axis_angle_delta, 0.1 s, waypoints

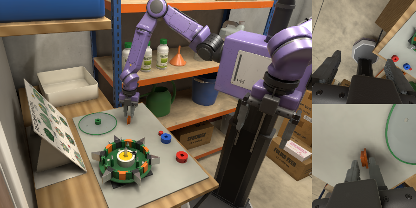R 297 -523 66, 0 -1 -100, 51 -86 0, 23. L 525 124 422, 0 0 -100, 0 -100 0, 94. Base. Camera 1067 184 770, -70 -49 -52, -61 79 7

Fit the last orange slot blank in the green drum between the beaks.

right position: -0.1 -0.1 -1.0; rotation: 0.23 -0.44 -0.87 1.0
left position: 0.0 0.0 -0.1
base: 0.1 0.0 0.0
